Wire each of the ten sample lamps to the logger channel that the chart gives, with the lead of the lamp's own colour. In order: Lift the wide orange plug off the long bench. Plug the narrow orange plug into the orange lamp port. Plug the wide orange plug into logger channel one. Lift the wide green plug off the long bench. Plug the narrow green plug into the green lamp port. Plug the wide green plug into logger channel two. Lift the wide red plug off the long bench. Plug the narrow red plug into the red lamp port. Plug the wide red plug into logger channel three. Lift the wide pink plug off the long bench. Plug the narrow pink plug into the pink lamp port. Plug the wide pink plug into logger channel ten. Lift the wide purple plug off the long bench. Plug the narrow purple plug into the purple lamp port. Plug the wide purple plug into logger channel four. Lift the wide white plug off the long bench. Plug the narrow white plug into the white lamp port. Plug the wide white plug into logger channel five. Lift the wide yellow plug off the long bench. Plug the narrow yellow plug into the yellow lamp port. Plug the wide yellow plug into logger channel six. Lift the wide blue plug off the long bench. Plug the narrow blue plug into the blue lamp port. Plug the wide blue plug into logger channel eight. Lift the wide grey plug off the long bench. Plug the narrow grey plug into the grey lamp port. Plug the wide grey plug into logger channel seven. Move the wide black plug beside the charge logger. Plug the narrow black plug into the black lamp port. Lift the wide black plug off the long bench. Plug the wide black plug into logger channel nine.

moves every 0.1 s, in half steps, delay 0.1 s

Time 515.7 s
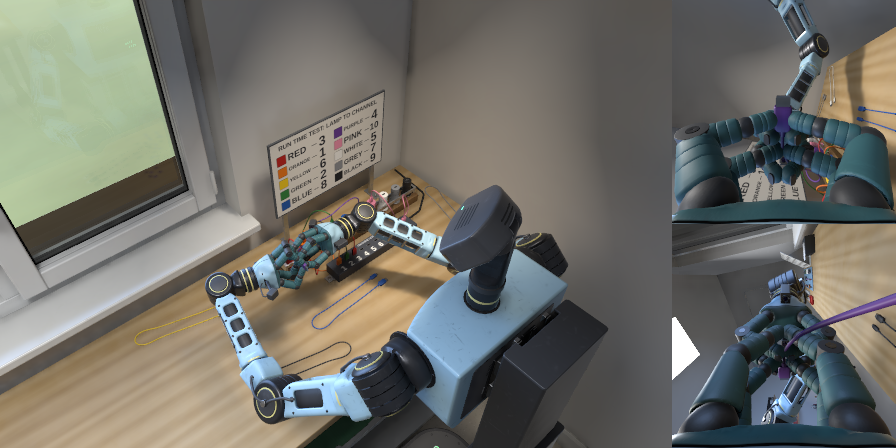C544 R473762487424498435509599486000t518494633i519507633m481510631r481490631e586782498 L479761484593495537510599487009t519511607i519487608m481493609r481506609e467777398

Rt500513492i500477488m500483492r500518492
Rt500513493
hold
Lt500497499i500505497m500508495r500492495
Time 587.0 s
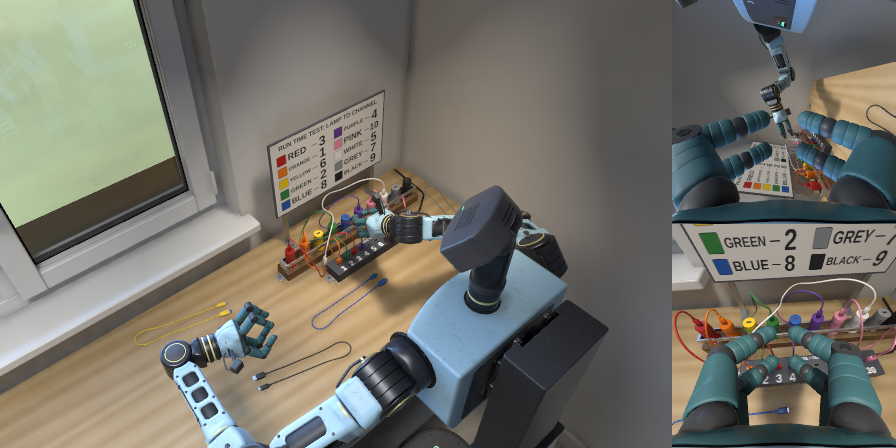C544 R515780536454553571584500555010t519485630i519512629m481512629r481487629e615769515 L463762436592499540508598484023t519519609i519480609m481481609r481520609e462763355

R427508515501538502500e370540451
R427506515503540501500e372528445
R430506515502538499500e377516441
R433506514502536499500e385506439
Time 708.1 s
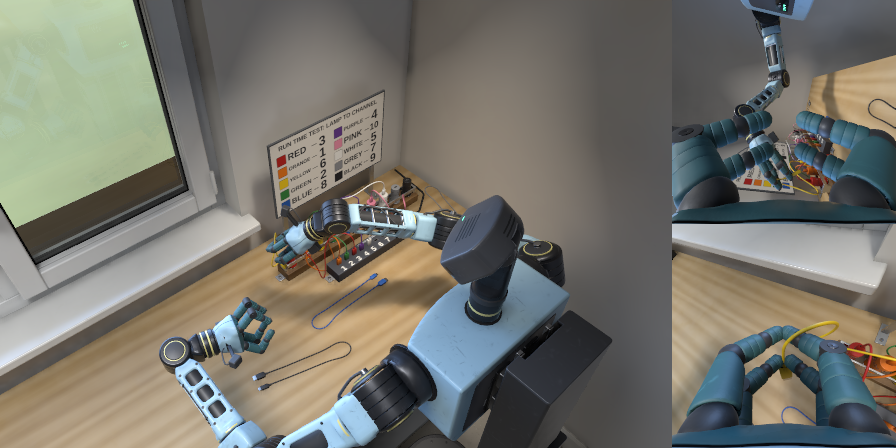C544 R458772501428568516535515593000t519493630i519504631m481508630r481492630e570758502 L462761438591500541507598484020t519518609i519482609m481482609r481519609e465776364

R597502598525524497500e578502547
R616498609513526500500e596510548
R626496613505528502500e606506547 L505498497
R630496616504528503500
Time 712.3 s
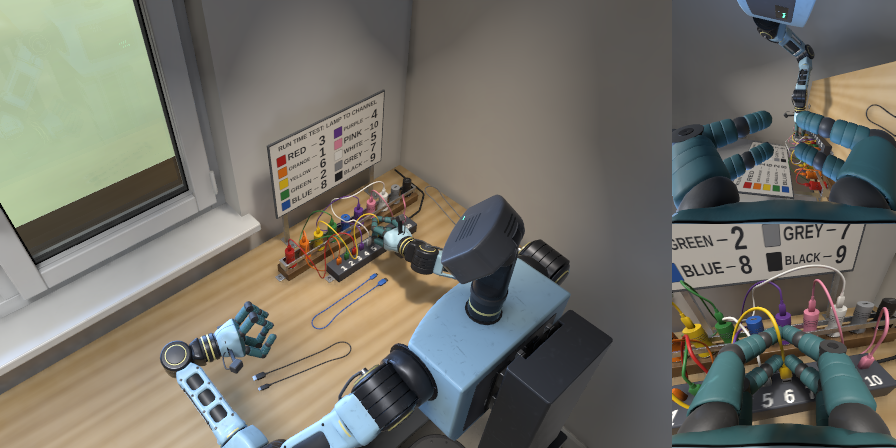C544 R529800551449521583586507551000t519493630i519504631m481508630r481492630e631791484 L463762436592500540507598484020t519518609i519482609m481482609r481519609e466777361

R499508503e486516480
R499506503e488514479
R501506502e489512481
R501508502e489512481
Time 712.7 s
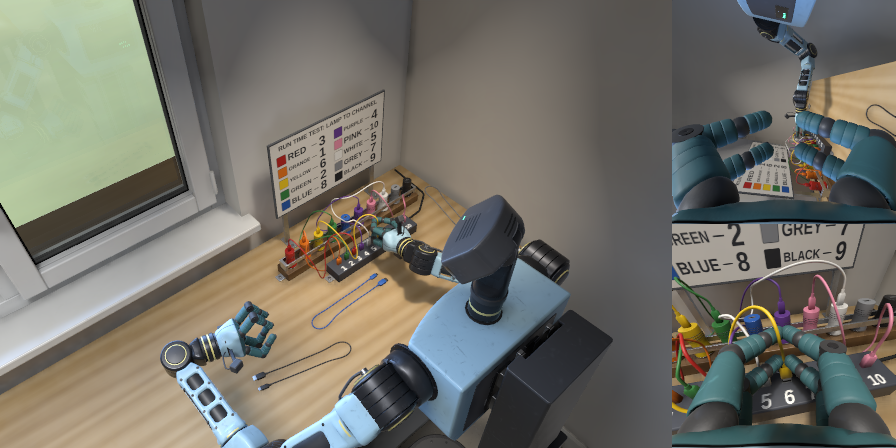C544 R528801552449521583586507551000t519493630i519504631m481508630r481492630e629793480 L463762436592500540507598484020t519518609i519482609m481482609r481519609e466777361

R501508502e488514479
R500510500e488514479
R500512500e487514477
R502514499e487512477
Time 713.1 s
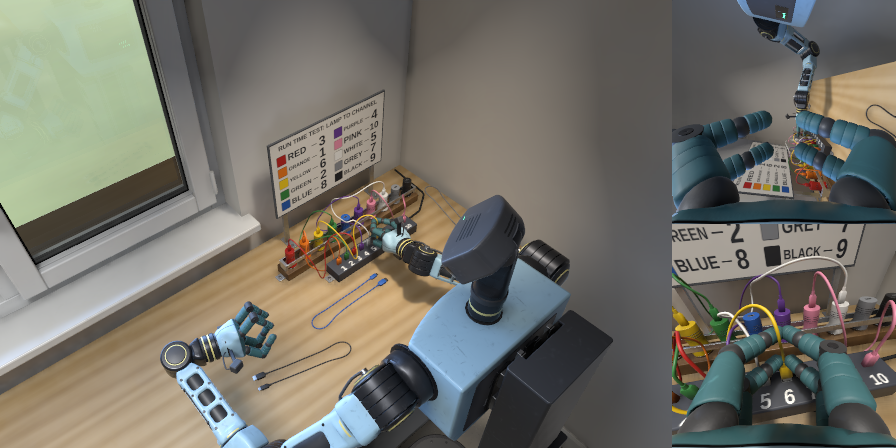C544 R528802552449521583586507551000t519493630i519504631m481508630r481492631e627795477 L463762436592500540507598484020t519518609i519482609m481482609r481519609e466777361

R503518501e486512476
R504520503e486512476
R501524502e486512476
R503526501e486512476
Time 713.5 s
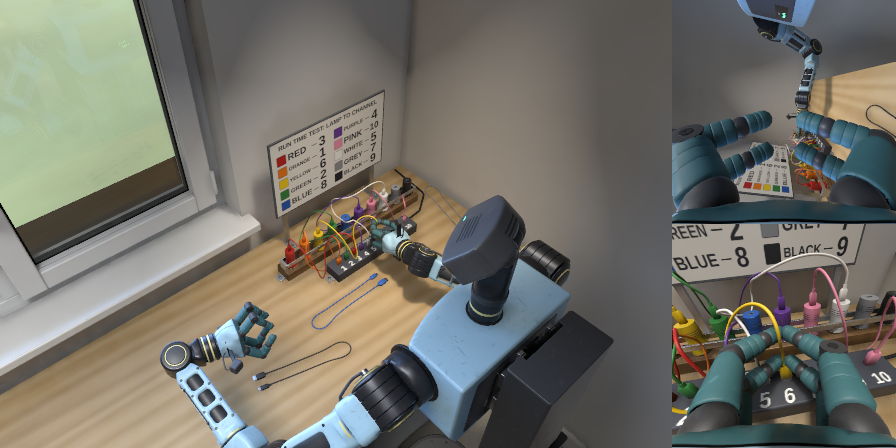C544 R528804552449521583586507551000t519493630i519504631m481508630r481492631e625797474 L463762436592500540507598484020t519518609i519482609m481482609r481519609e466777362

hold
R503516501
R502510499
R502504499e495506489
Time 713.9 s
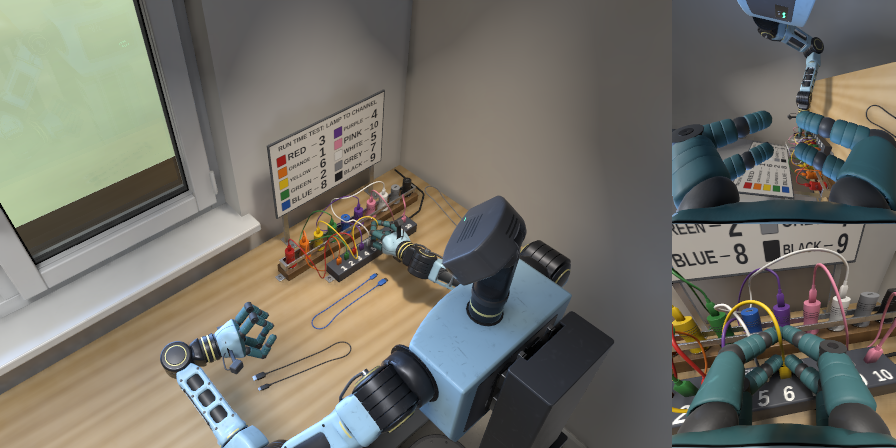C544 R528805552449520583586507551000t519493630i519504631m481508630r481492631e624798471 L463762435592500540507599484020t519518609i519482609m481482609r481519609e466777362

R502500499
R504498498
R504498498 L503498501
hold
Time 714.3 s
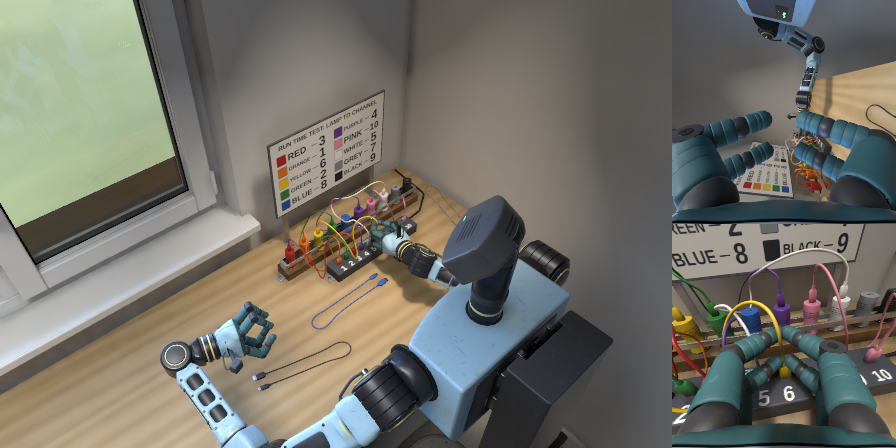C544 R528805552449521583586507551000t519493630i519504631m481508630r481492630e623799470 L462762436592500540507598484020t519518609i519482609m481482609r481519609e466777362

hold
hold
Rt500508497i500486493m500486494r500514494
Rt500501499i500496496m500494497r500506497
Rt500494501i500507500m500504500r500497500
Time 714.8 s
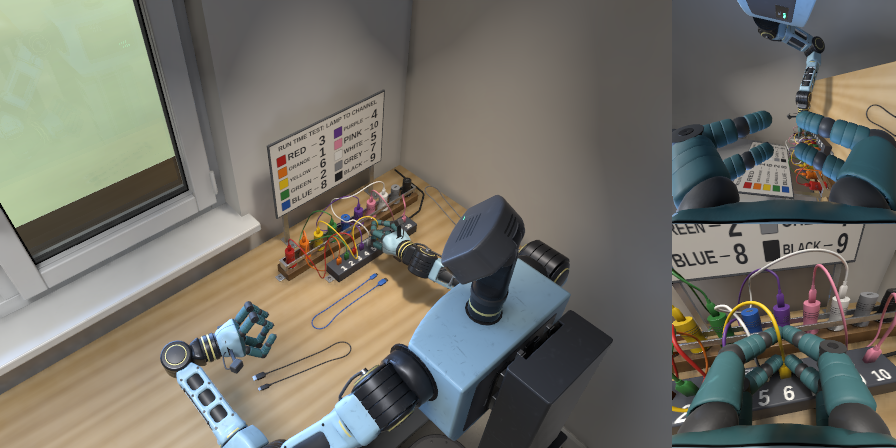C544 R528804552449521583586507551000t519493630i519504631m481508631r481492631e624799470 L463762436592500540507598484020t519518609i519482609m481482609r481519609e466777361

Rt500492501i500511500m500507500r500493500
Rm500508501r500493501
hold
R502498499m500502500r500498500
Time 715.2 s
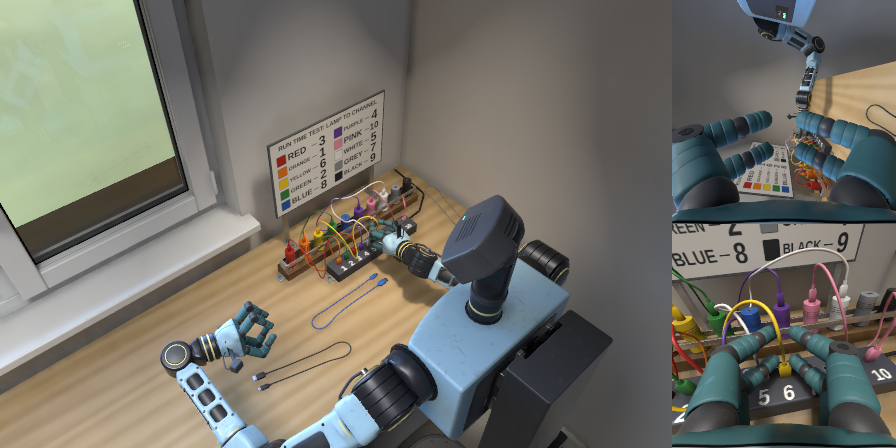C544 R528805552449522583586507551011t519486631i519513631m481514631r481486631e624799470 L463762436592500540507598484020t519518609i519482609m481482609r481519609e466777361

hold
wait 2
R505496496
R508494489
R518488476
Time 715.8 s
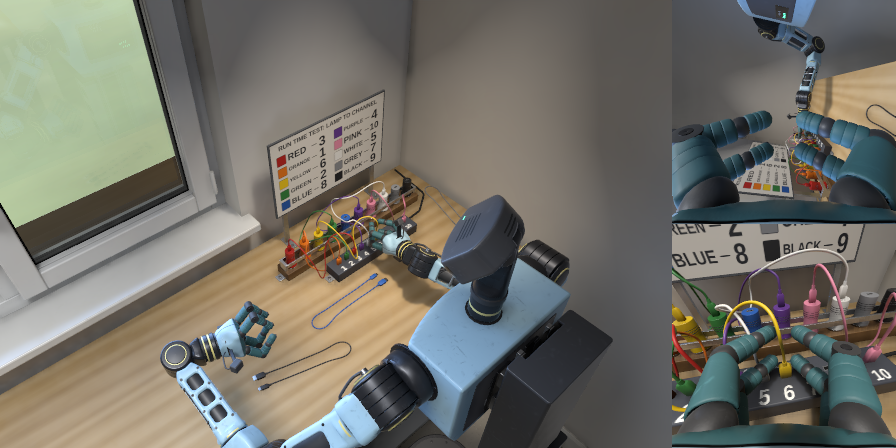C544 R528804552449521583586507551014t519485631i519515631m481515631r481485631e624799470 L463762436592500540507598484020t519518609i519482609m481482609r481519609e466777361

R528480460
R537472443e544494472
R543464431496498497500t500496500i500503500m500503500r500497500
R537458434489492485500
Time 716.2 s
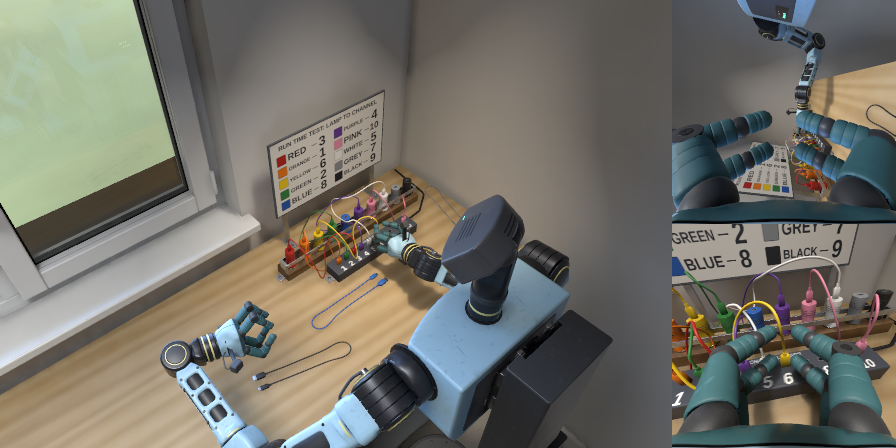C544 R532801545449522583586507551014t519485631i519515631m481515631r481485631e628799467 L463762436592500540507598484020t519518609i519482609m481482609r481519609e466777361

R525456440480482472500t500497500i500503500m500503500r500497500
R507458450473466457500
R493460452467450445500
R488464451467436440500e515418639
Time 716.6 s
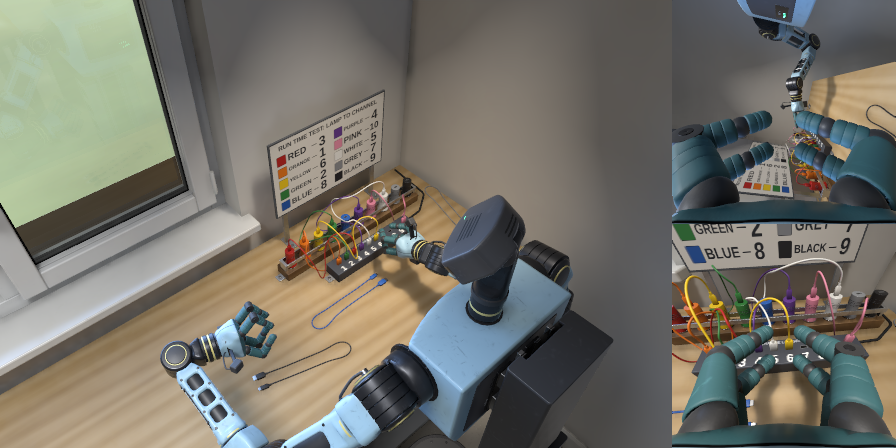C544 R536795536445537575581501559020t519481631i519518631m481518631r481482631e636795471 L463762436592500540507598484020t519518609i519482609m481482609r481519609e466777362

R491464444468426438500
R500466438473418442500
R506466433476412445500
R512468428480406452500
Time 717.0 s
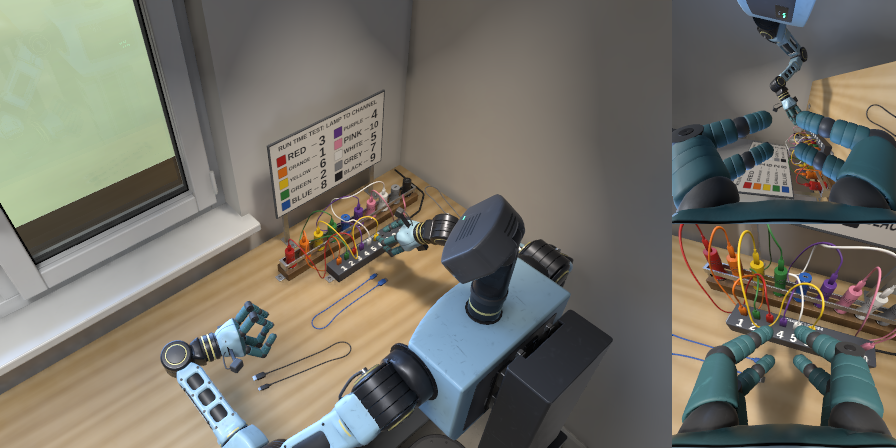C544 R534791527439566544552490585021t519481631i519519631m481518631r481482631e638782491 L463762436592500540507598484020t519518609i519482609m481482609r481519609e466777361

R518468425480402458500
R524470424483400464500
R528472429484402470500
R527476441486418480500
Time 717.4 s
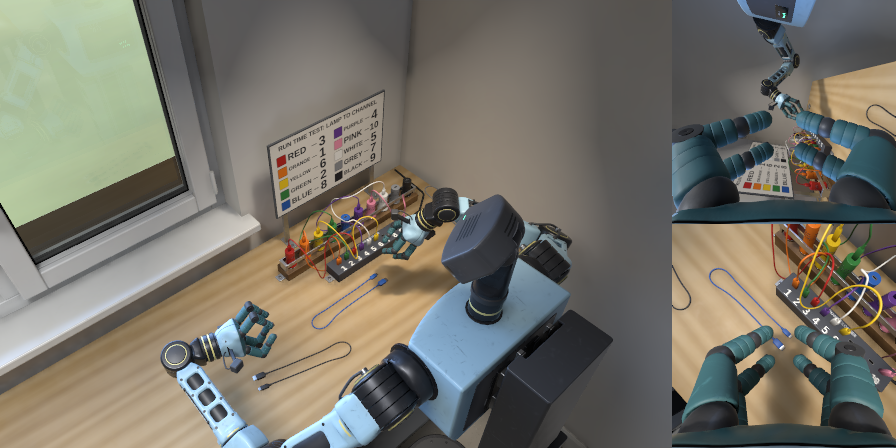C544 R536787515444583507501493600021t519481631i519519631m481518631r481482631e637772501 L463762436592500540507598484020t519518609i519482609m481482609r481519609e466777361

R523482456489438485500
R516488473492462493500
hold
hold
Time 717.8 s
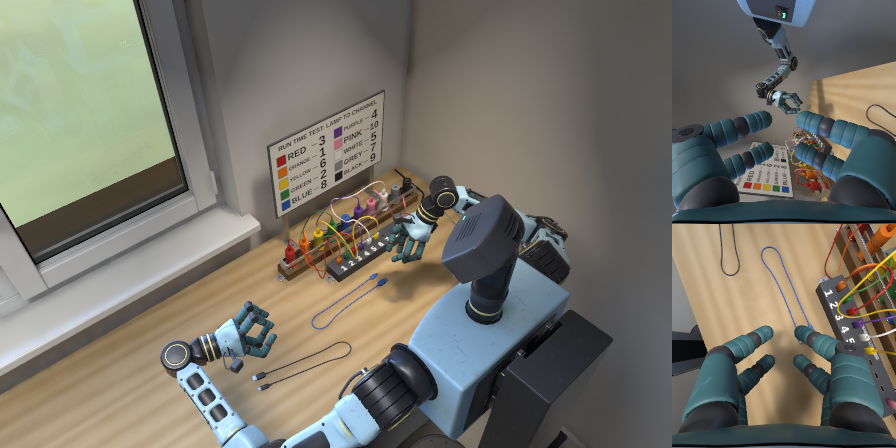C544 R539784508452587485469499595021t519481631i519519631m481518631r481482631e634769504 L463762436592500540507598484020t519518609i519482609m481482609r481519609e466777361

hold
hold
B500500499
B500500489
B500500472
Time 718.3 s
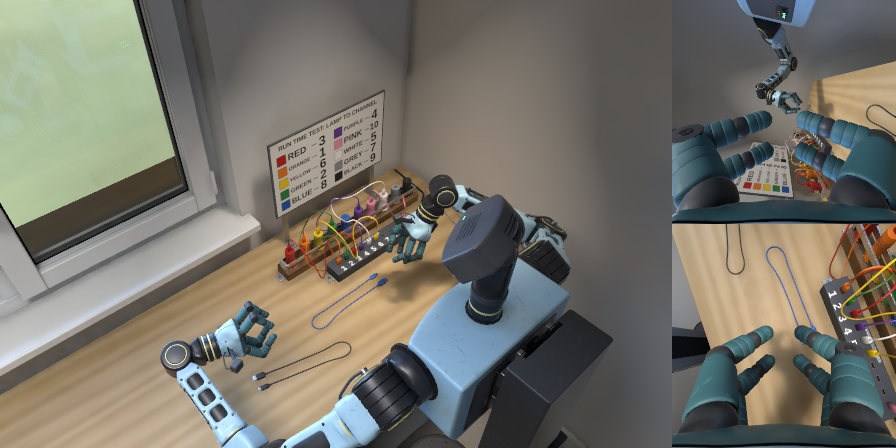C544 R540784507453587483467500594021t519481631i519519631m481518631r481482631e634769504 L463762436592500540507598484020t519518609i519482609m481482609r481519609e466777361

B500501455
B500501447
B500501450
B500500464
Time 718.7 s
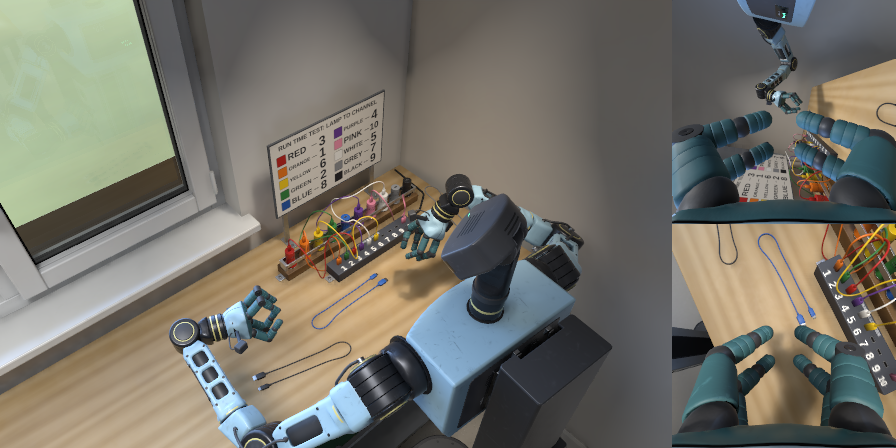C544 R551784510451587488477500597021t519481631i519519631m481518631r481482631e645769497 L467762448596500530506598483020t519518609i519482609m481482609r481519609e462777373

hold
hold
hold
hold
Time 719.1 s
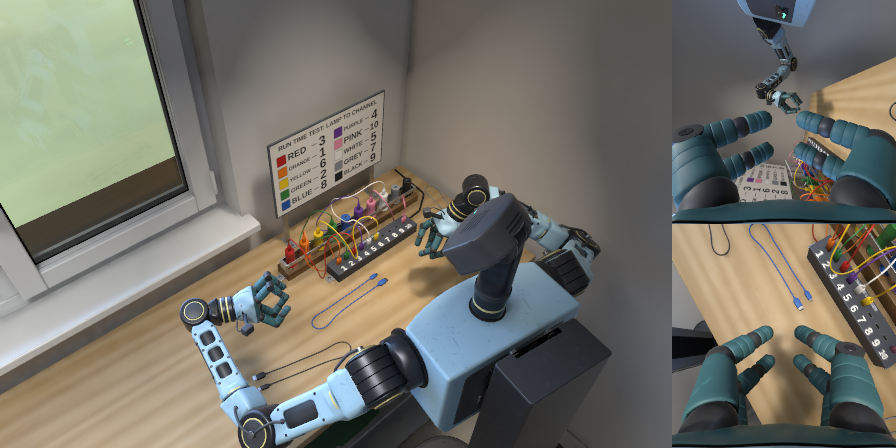C544 R559784512450586492484500599021t519481631i519519631m481518631r481482631e651769493 L471762455597500523504598483020t519518609i519482609m481482609r481519609e461777381

hold
hold
R519496508500504500500 L512504507493494503500
R541494521500510500500 L524508518486486507500
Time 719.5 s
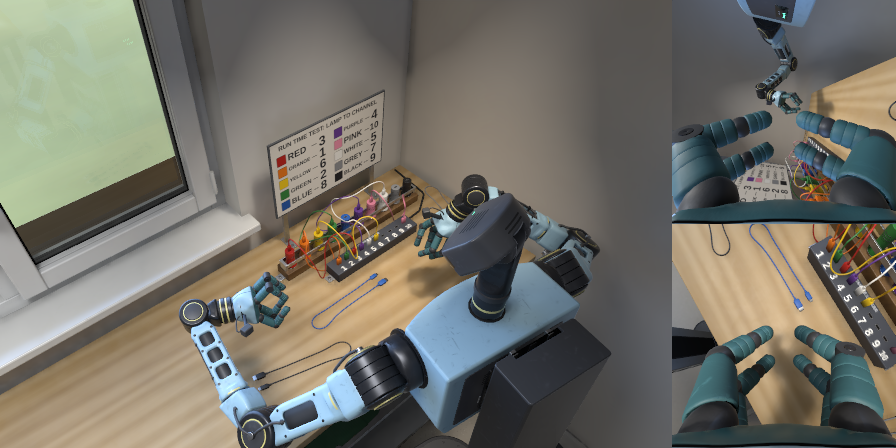C544 R558784512451587491483500599021t519481631i519519631m481518631r481482631e651769493 L470762455597500524504598483020t519518609i519482609m481482609r481519609e461777380

R578490543500520500500 L544520537468472513500
R603488559500526500500 L566528555454460520500
R603486559502526499500 L580536571441450526500
R584488547502520499500 L588542578436444528500
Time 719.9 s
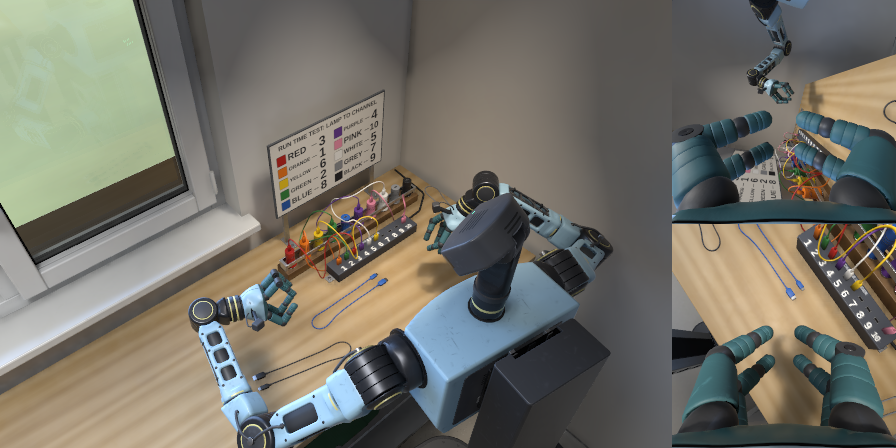C544 R567783517450586495492501600021t519481631i519519631m481518631r481482631e659765489 L476764460594509534502595470020t519518609i519482609m481482609r481519609e461777376

R551492529502512499500 L588546582434440529500
R527496514 L587548585432438530500
L587548585434438529500
L587548585434438529500
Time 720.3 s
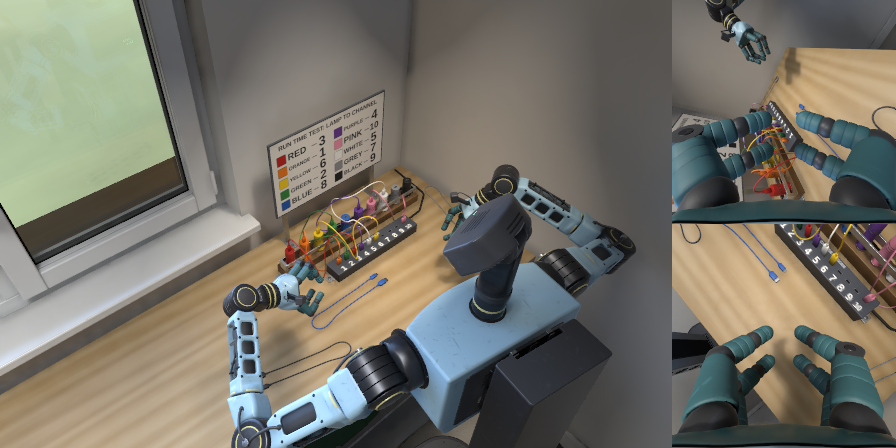C544 R578782523450586500501500600021t519481631i519519631m481518631r481482631e667760484 L489772473577539550501579438020t519518609i519482609m481482609r481519609e458772372

L584548584434438529500
L582548585435438531500
L581550588435438531500
L581552588434436533500
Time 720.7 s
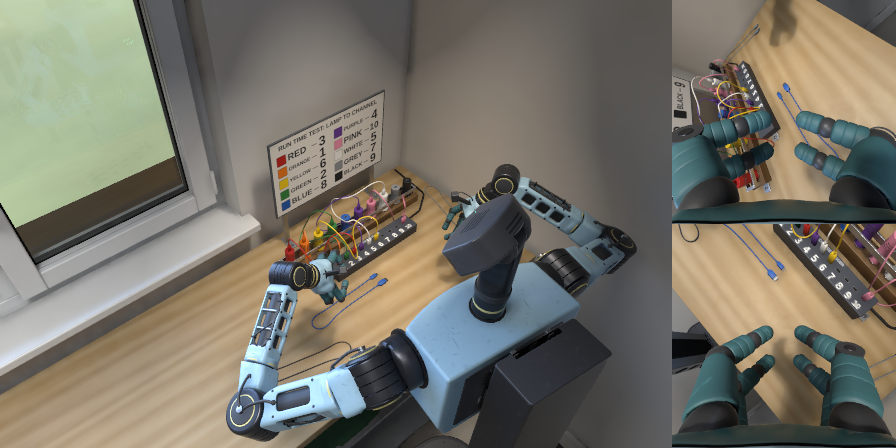C544 R578782523450587501501500600021t519481631i519519631m481518631r481482631e667759484 L502781486552568551514552416020t519518609i519482609m481482609r481519609e456769389

L580552586434436533500
L580552584432438534500
L579552582432438534500
L576556577437442534500
